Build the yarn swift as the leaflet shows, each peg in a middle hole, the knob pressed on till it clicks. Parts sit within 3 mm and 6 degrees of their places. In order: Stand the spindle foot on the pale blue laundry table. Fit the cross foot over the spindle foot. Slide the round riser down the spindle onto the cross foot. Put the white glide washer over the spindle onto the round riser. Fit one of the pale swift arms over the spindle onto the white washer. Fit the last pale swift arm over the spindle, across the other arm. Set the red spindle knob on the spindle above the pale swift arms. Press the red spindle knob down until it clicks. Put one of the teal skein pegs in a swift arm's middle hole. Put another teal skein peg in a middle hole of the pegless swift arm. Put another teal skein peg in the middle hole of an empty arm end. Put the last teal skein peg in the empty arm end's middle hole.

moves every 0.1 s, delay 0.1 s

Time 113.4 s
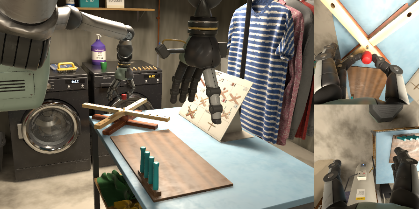C517 R525551418500600501463500593126t500425645i523574647m500574647r477574647e478459361 L464611645497600497593504538019t500520644i523423646m500483646r477423646e411515604

L499503498
L499508498
L499514499
L499519499
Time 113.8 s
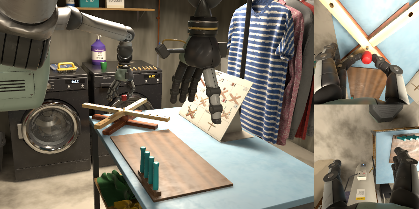C517 R525551418501600501463500593126t500425645i523574647m500574647r477574647e478459361 L464613645497600497593504538019t500520644i523423646m500483646r477423646e412516604

L500520499
L500517499e509505498
L499510499e506502498
L499505499
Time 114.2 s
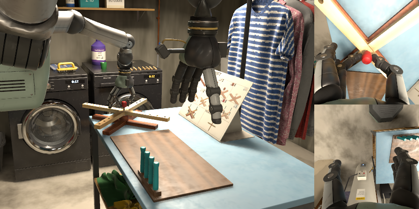C517 R525551418501600501463500593126t500425645i523574647m500574647r477574647e478459361 L464621645497600496593504538019t500520644i523423646m500483646r477423646e414519603

hold
hold
hold
L499502499
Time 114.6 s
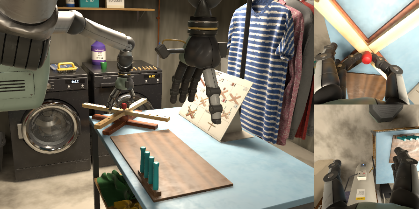C517 R525551418501600501463500593126t500425645i523574647m500574647r477574647e478459361 L464623645497600496593504538019t500519644i523423646m500483646r477423646e415520603

L499505499
L499507499
L499506499
L499507499t500488495i500499499m500519492r500499499
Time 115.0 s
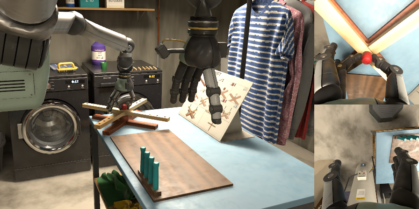C517 R525551418500600501463499593126t500425645i523574647m500574647r477574647e478459361 L464625645498600497593504538019t500519644i523423646m500483646r477423646e415521603

L499509499t500485494m500523490
L498510499t500484493m500527487
L498510499t500482493m500532484
Lt500480492m500535482
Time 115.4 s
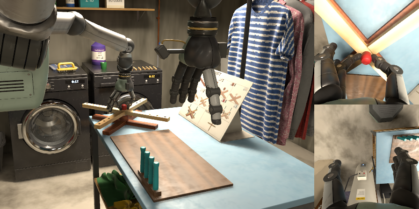C517 R525551417501600501463499593126t500425645i523574647m500574647r477574647e478459361 L465625645498600497592503538018t500518643i523423645m500482646r477422645e416521603

Lt500478490m500538479
L498507499
L498504499
L498502499
L498500499
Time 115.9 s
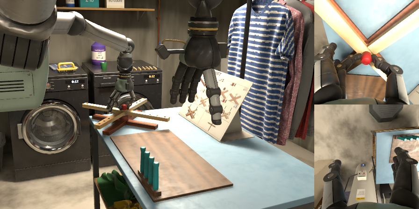C517 R525551418500600501463499593126t500425645i523574647m500574647r477574647e479459361 L465625645498600497593503538018t500518643i523423645m500482646r477422645e416521603

L498499499
hold
hold
Lt500484494i500505502m500530486r500506502
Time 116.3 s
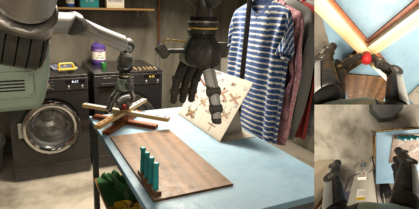C517 R525551418500600501463500593126t500425645i523574647m500574647r477574647e478459361 L465625645497600497593504538017t500518643i523422645m500483646r477422645e415521603

Lt500490497i500507503m500521492r500507503
Lt500496500i500507503m500511497r500507503
Lt500499500i500502501m500506498r500502501
L499499499i500494498m500506498r500494498
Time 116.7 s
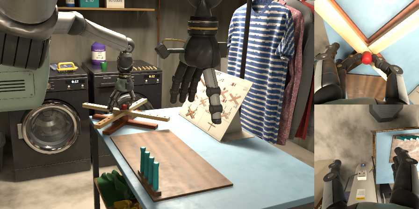C517 R525551418501600501463500593126t500425645i523574647m500574647r477574647e478459361 L464625645497600497593504538019t500519644i523428648m500482646r477428648e415521603

L499498499i500489495r500489495
L499497499t500498500i500488494m500505499r500488494
L499496499i500489494r500489494
L499495499i500491496r500491495
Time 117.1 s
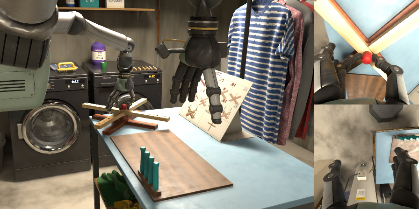C517 R526551418500600501463500593126t500425645i523574647m500574647r477574647e478459361 L464624645497600496593504538021t500521644i523418643m500482647r477418643e415520603

Li500494497
L499497499t500498499i500496498m500504499r500495498
Li500497498r500496498
Li500497498r500497498
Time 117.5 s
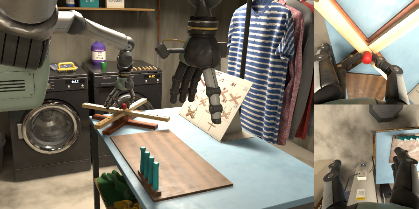C517 R525551418500600501463500593126t500425645i523574647m500574647r477574647e478459361 L464623645497600497593504538021t500521645i523411639m500482647r477409639e415520603

Li500497498r500497497
L499498499t500496499i500497498m500505498r500498498
L499494499t500493497i500500499m500511496r500500499
L499490499t500488496i500503502m500517493r500505503
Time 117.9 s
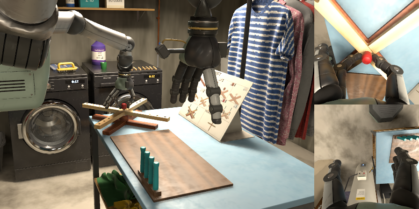C517 R525551418500600501463500593126t500425645i523574647m500574647r477574647e478459361 L464623645497600497593504538021t500521644i523407637m500482647r477407636e415520603

L500489499i500506504m500518493r500506504
L499490498i500507504
L499493498i500507504r500506503
Li500506503r500507504
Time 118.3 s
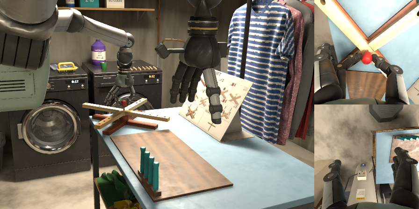C517 R525551418500600501463500593126t500425645i523574647m500574647r477574647e478459361 L464619645497600497593504538019t500519644i523414641m500483646r477412640e413518604

Li500506503r500507504
hold
Li500505502r500505502
L499500499
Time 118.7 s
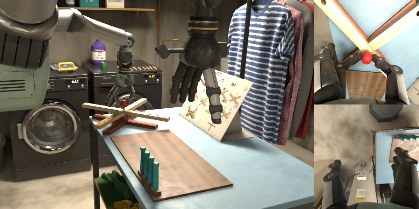C517 R525551418500600501463500593126t500425645i523574647m500574647r477574647e478459361 L464619645497600497593504538019t500519644i523420644m500483646r477419644e413518604

L499501499
L500503499
L500504499
L499505498
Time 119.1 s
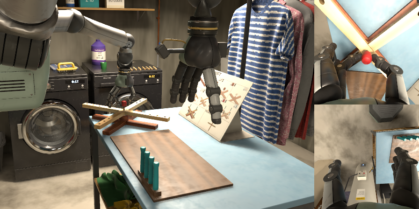C517 R525551418501600501463500593126t500425645i523574647m500574647r477574647e478459361 L464620645497600497593504538019t500519644i523422645m500483646r477423645e414518603

L499505498
L499505499
L499504499
L499504499
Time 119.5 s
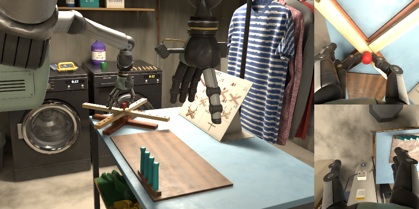C517 R525551418501600501463500593126t500425645i523574647m500574647r477574647e478459361 L464623645497600496593504538019t500519644i523422645m500483646r477423645e414520603

L500504499
L500503499
L499500499
Lt500488495m500519492
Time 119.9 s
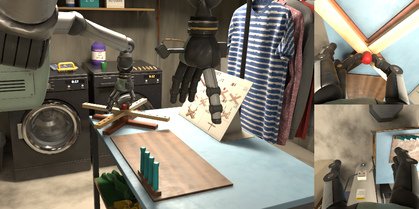C517 R525551418501600501463500593126t500425645i523574647m500574647r477574647e478459361 L464625645497600496593504538019t500519644i523422645m500483646r477423645e415521603

Lt500489496m500517493
Lt500492497m500513495
Lt500497499m500505499
Lt500501500m500499500
hold
Lt500501500
Lt500501500m500500499
Lt500504500i500497499m500497500r500497499
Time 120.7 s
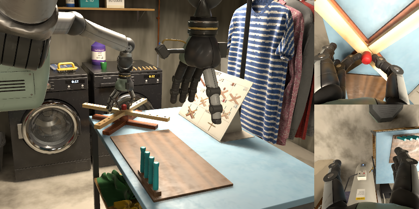C517 R525551418500600501463500593126t500425645i523574647m500574647r477574647e478459361 L464624645497600497593504538022t500521644i523422645m500481647r477423645e415521603

Lt500505500m500495500
Lt500505500m500496500
Lt500504500m500498500
L499498499t500503500
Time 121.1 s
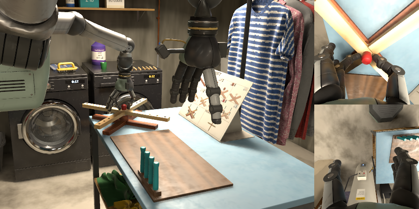C517 R525551418500600501463500593126t500425645i523574647m500574647r477574647e478459361 L464624645497600497593504538030t500524644i523420644m500477647r477420644e415521603

L499490498
L500482498t500500501i500494496r500493496
L500480498502500499500t500499501i500486492r500487492
L500483497504500498500i500486492r500484490
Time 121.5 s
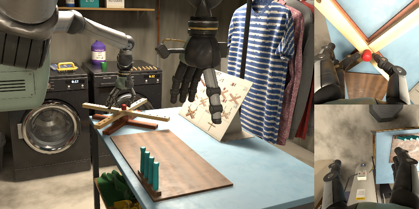C517 R525551418500600501463500593126t500425645i523574647m500574647r477574647e478459361 L464621645497600497593504538033t500527644i523419643m500477646r477419643e414519603

L500490498i500488492m500499500r500485490
L500496499i500490492r500489492
hold
Li500494495r500496497
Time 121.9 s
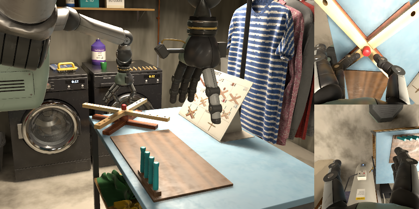C517 R525551418501600501463500593126t500425645i523574647m500574647r477574647e478459361 L465616645499600500593500538032t500526645i523404634m500476646r477402632e409516604

Lt500498500m500502500
Lt500495500m500505500
hold
Lt500495500m500505500
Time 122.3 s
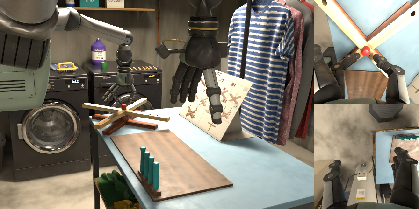C517 R525551418500600501463500593126t500425645i523574647m500574647r477574647e478459361 L465617645499600500593501538029t500524645i523398629m500477646r477397629e410517604

L500499499t500495500m500505500
Lt500495500m500505500
Lt500495500m500505500
Lt500495500m500505500
